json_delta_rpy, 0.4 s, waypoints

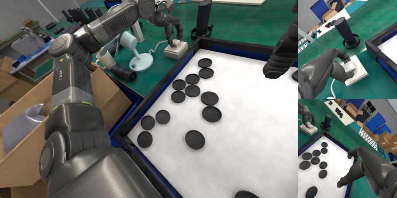R 435 38 278, 0 0 -100, 100 0 0, 96, tips 15 -12 123, 21 106 124, 4 106 125, -13 107 122, -28 104 102. L 666 365 65, -1 -15 -99, -100 7 0, 33, tips 16 -21 125, 25 -70 126, 8 -69 126, -10 -43 56, -22 -42 51. Camera 256 61 373, 22 53 -82, 64 -71 -29

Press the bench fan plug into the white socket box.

{"right": {"position": {"x": 0.2, "y": -0.1, "z": -0.5}, "rotation": {"roll": 0.0, "pitch": 0.1, "yaw": 0.0}}, "left": {"position": {"x": -1.7, "y": 0.0, "z": 10.7}, "rotation": {"roll": -0.1, "pitch": 0.1, "yaw": 0.4}, "grip": 0.48, "thumb": {"thumb_x": -0.1, "thumb_y": 7.4, "thumb_z": -1.2}, "index": {"index_x": 0.0, "index_y": -9.1, "index_z": -1.2}, "middle": {"middle_x": 0.3, "middle_y": -9.1, "middle_z": -1.1}, "ring": {"ring_x": 0.0, "ring_y": 2.0, "ring_z": 3.0}, "little": {"little_x": 0.0, "little_y": 1.0, "little_z": 3.0}}}
